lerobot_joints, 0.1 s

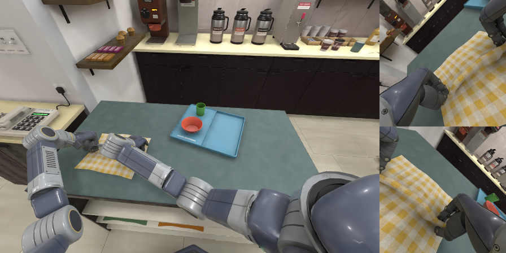R joints -33 48 -12 52 -25 -83 64, 586 75 16, 1 -1 -100, 93 -37 2, 13, tips 15 19 125, 21 45 124, 4 49 125, -12 49 122, -28 90 109. L joints 13 50 1 49 28 -73 -50, 669 256 22, 2 -1 -100, -83 55 -2, 0, tips 13 -39 122, 21 -45 124, 3 -46 125, -12 -47 122, -28 -49 110. Torso joints 598. Base. Head -19 45. Camera 110 -25 612, 67 -23 -71, -33 -95 0
{"right_j1.pos": -33.2, "right_j2.pos": 48.0, "right_j3.pos": -12.4, "right_j4.pos": 52.3, "right_j5.pos": -24.9, "right_j6.pos": -82.6, "right_j7.pos": 64.2, "right_grip.pos": 13, "right_thumb_x.pos": 14.6, "right_thumb_y.pos": 19.2, "right_thumb_z.pos": 124.9, "right_index_x.pos": 20.5, "right_index_y.pos": 44.9, "right_index_z.pos": 123.7, "right_middle_x.pos": 4.3, "right_middle_y.pos": 48.9, "right_middle_z.pos": 125.3, "right_ring_x.pos": -12.4, "right_ring_y.pos": 48.8, "right_ring_z.pos": 122.2, "right_little_x.pos": -27.9, "right_little_y.pos": 90.3, "right_little_z.pos": 108.9, "left_j1.pos": 13.4, "left_j2.pos": 50.4, "left_j3.pos": 1.1, "left_j4.pos": 48.6, "left_j5.pos": 27.7, "left_j6.pos": -73.1, "left_j7.pos": -49.9, "left_grip.pos": 0, "left_thumb_x.pos": 13.3, "left_thumb_y.pos": -38.7, "left_thumb_z.pos": 121.8, "left_index_x.pos": 20.8, "left_index_y.pos": -45.4, "left_index_z.pos": 123.9, "left_middle_x.pos": 3.0, "left_middle_y.pos": -45.7, "left_middle_z.pos": 124.7, "left_ring_x.pos": -12.3, "left_ring_y.pos": -46.9, "left_ring_z.pos": 121.8, "left_little_x.pos": -27.7, "left_little_y.pos": -48.7, "left_little_z.pos": 109.5, "t1.pos": 598.1, "forward.pos": 0.0, "left.pos": 0.0, "turn_left.pos": 0.0, "pan.pos": -19.0, "tilt.pos": 45.0}

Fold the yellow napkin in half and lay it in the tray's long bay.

{"right_j1.pos": -33.2, "right_j2.pos": 47.9, "right_j3.pos": -12.5, "right_j4.pos": 52.2, "right_j5.pos": -25.1, "right_j6.pos": -82.3, "right_j7.pos": 64.4, "right_grip.pos": 0, "right_thumb_x.pos": 17.6, "right_thumb_y.pos": 49.9, "right_thumb_z.pos": 116.4, "right_index_x.pos": 19.0, "right_index_y.pos": 34.5, "right_index_z.pos": 118.8, "right_middle_x.pos": 4.4, "right_middle_y.pos": 43.7, "right_middle_z.pos": 122.3, "right_ring_x.pos": -12.3, "right_ring_y.pos": 47.5, "right_ring_z.pos": 122.0, "right_little_x.pos": -27.6, "right_little_y.pos": 90.4, "right_little_z.pos": 108.9, "left_j1.pos": 13.4, "left_j2.pos": 50.4, "left_j3.pos": 1.1, "left_j4.pos": 48.6, "left_j5.pos": 27.7, "left_j6.pos": -73.0, "left_j7.pos": -49.9, "left_grip.pos": 0, "left_thumb_x.pos": 20.4, "left_thumb_y.pos": -71.9, "left_thumb_z.pos": 102.9, "left_index_x.pos": 17.4, "left_index_y.pos": -25.2, "left_index_z.pos": 112.5, "left_middle_x.pos": 5.2, "left_middle_y.pos": -35.9, "left_middle_z.pos": 118.9, "left_ring_x.pos": -12.3, "left_ring_y.pos": -47.6, "left_ring_z.pos": 121.8, "left_little_x.pos": -27.6, "left_little_y.pos": -49.1, "left_little_z.pos": 109.5, "t1.pos": 598.0, "forward.pos": 0.0, "left.pos": 0.0, "turn_left.pos": 0.0, "pan.pos": -19.0, "tilt.pos": 45.0}
